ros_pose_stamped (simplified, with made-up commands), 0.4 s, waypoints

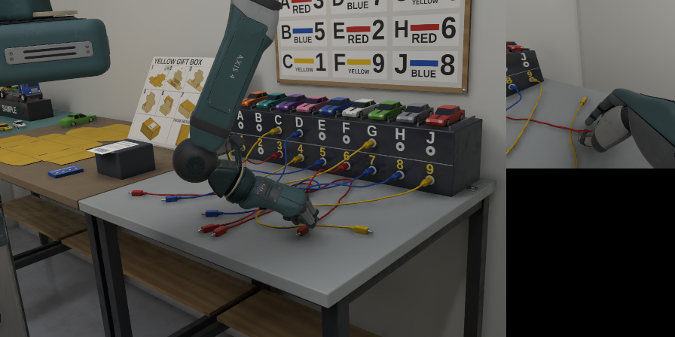R 445 -100 25, 59 32 -74, 48 -88 0, 7, tips 15 31 124, 16 62 125, 6 44 74. Base. Camera -28 -909 407, 41 87 -28, 89 -44 -7
pose: {position: {x: 0.4450, y: -0.1000, z: 0.0252}, orientation: {x: -0.905, y: -0.230, z: -0.347, w: 0.089}}
gripper: {position: 0.0070}
thumb: {thumb_x: 0.0151, thumb_y: 0.0309, thumb_z: 0.1238}
index: {index_x: 0.0156, index_y: 0.0622, index_z: 0.1253}
middle: {middle_x: 0.0060, middle_y: 0.0435, middle_z: 0.0738}
base: {forward: 0.0000, left: 0.0000, turn_left: 0.000}

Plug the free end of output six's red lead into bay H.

pose: {position: {x: 0.4441, y: -0.1003, z: 0.0099}, orientation: {x: -0.906, y: -0.233, z: -0.342, w: 0.087}}
gripper: {position: 0.0098}
thumb: {thumb_x: 0.0152, thumb_y: 0.0292, thumb_z: 0.1247}
index: {index_x: 0.0155, index_y: 0.0648, index_z: 0.1260}
middle: {middle_x: 0.0057, middle_y: 0.0436, middle_z: 0.0743}
